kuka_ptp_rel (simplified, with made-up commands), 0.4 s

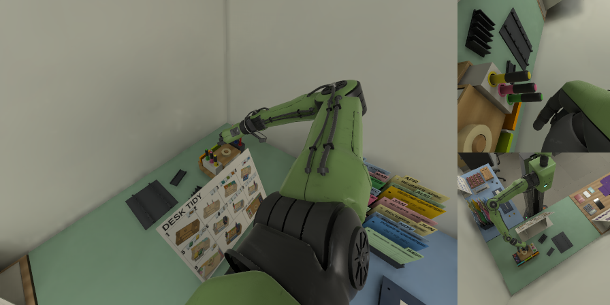R joints -38 99 88 24 26, 498 -488 190, 61 -24 -76, 35 94 -1, 40, tips 15 9 124, 15 84 125, 7 43 74, -10 40 66. Torso joints 729. Base. Head -49 46. Camera 103 -61 705, 46 -52 -72, -75 -66 0

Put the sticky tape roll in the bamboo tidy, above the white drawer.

PTP_REL {A1 0.10, A2 0.06, A3 -0.04, A4 0.10, A5 0.09}
GRIP(40.4)
SET_torso({t1 40.0})
